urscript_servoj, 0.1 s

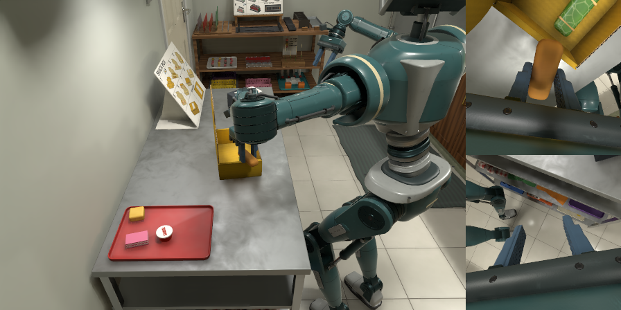R joints 67 47 -51 88 102 -91 -54, 505 -193 1019, -3 56 -83, 100 3 -2, 55. L joints 41 100 -58 135 84 -73 34, 271 379 910, 0 0 -100, -6 -100 0, 32. Torso joints 397. Base. Camera -419 884 1533, 68 -44 -58, -56 -83 -4
servoj([1.1627, 0.8185, -0.8942, 1.5272, 1.7770, -1.5921, -0.9385]) # right
rq_move(128) # right
servoj([0.7169, 1.7535, -1.0141, 2.3479, 1.4689, -1.2679, 0.5894]) # left
rq_move(180) # left
set_torso([0.397])
set_base([0.000, 0.000, 0.0000])

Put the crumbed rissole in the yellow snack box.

servoj([1.1620, 0.8187, -0.8938, 1.5266, 1.7777, -1.5920, -0.9395]) # right
servoj([0.7421, 1.4921, -0.9248, 2.2390, 1.4154, -1.4642, 0.5420]) # left
rq_move(184) # left
set_base([0.000, 0.000, -0.0001])
